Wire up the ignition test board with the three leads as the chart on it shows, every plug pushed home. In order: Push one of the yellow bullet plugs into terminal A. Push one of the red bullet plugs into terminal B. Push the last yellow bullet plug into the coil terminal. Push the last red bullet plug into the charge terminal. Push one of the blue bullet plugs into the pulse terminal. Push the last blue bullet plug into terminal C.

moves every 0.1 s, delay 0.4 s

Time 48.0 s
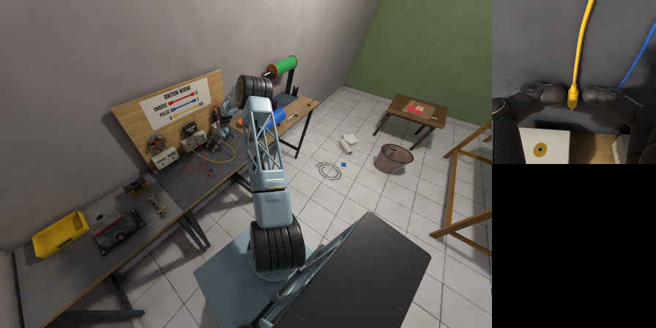C549 R453706485483598515437501422020t500477658i530627654m500520660r470625657e505569392

Rt500503501m500496501
Rt500499500m500500501
Rt500505497i500495504m500490494r500496503
Rt500512492i500492507m500479486r500493506
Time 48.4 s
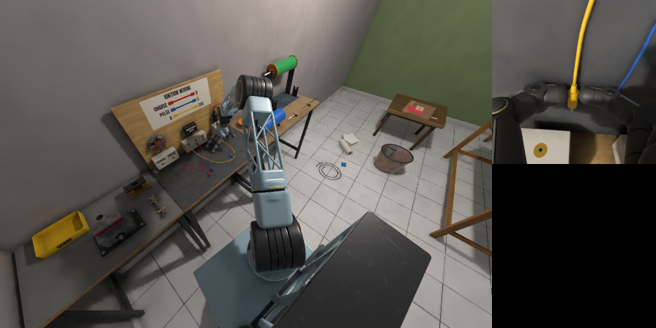C549 R453706485483598515437501422011t500481657i530628654m500515659r470625657e505569392

R499504500t500517489m500472480r500493506
R499500500i500493506m500474482r500492506
R500496500t500518490i500493506m500473482r500492506
R500489500i500493506r500492506
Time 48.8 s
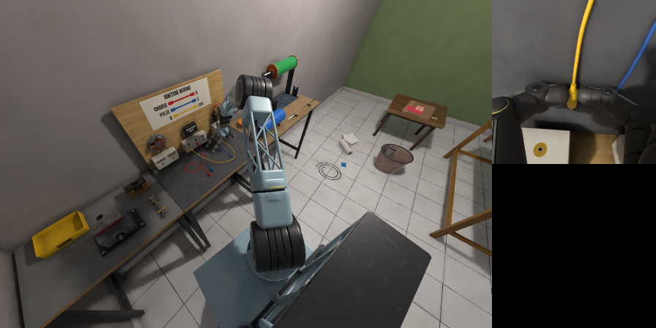C549 R453706485483598515437501422008t500482657i530628654m500513660r470624657e505569392

R500484500t500518489i500493506r500492505
R499480500t500516490i500492506m500474482r500492505
R500481499t500513492i500492506m500479486r500492505
R500487500t500510494i500492506m500483490r500492505
